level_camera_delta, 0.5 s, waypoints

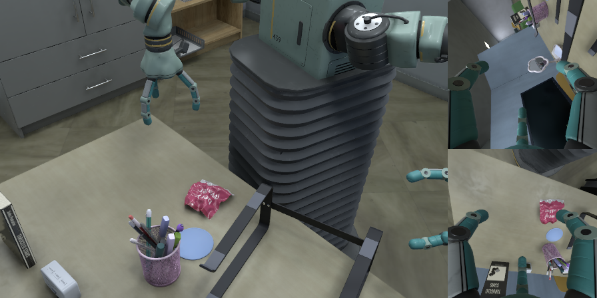R -135 584 892, 3 100 -4, 48 -5 -88, 124, tips 0 -70 147, 60 35 147, -60 35 147. L 335 538 488, -99 10 -11, 9 99 8, 124, tips 0 70 147, 60 -35 147, -60 -35 147. Camera 803, 0 63 78, 100 -1 0

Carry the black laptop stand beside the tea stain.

R544511449467499477466t500513500i482489500m518489500 L506524500500500500465t500487500i481511500m519511500
